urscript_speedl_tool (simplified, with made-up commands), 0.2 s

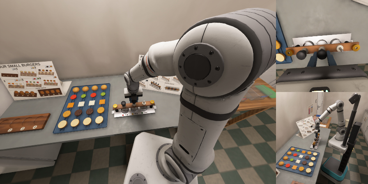R -29 547 357, 0 100 0, 99 0 13, 31. Base. Head 15 52. Camera 684, 0 78 62, 100 0 0

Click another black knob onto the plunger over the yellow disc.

speedl(in_tool([0.000, 0.000, 0.034, 0.00, 0.00, 0.00]), a=5)
rq_move(204)
set_base([0.000, 0.000, 0.00])
set_head([0.00, 0.00])
